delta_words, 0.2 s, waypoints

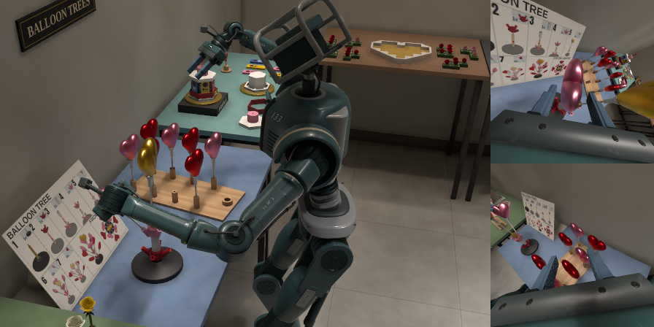R -178 772 1949, -67 63 -40, -52 0 85, 55. L -353 894 1303, -21 57 79, 67 -51 55, 57. Base. Camera 1217, 0 51 86, 100 -1 0

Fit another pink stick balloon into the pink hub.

R right 20 down 44 near 13 ccw 8 tipright 1 L right 15 up 21 near 27 tipnear 2 ccw 2 tipleft 1
